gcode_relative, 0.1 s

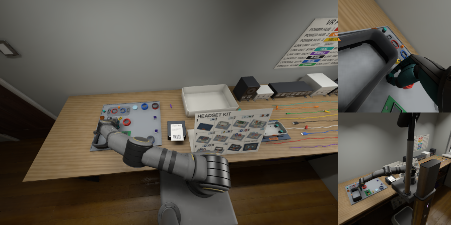R 432 479 807, 0 1 -100, 100 2 0, 2, tips 12 29 104, 14 52 105, 6 36 56. Base. Head -5 55. Camera 11 154 1537, 57 -5 -82, -9 -100 0

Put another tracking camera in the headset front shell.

G91 G1 X0.3 Y0.0 Z8.1 A0.0 B0.0 C0.0 S0.0
M100 (middle) 0.0 0.0 -1.2
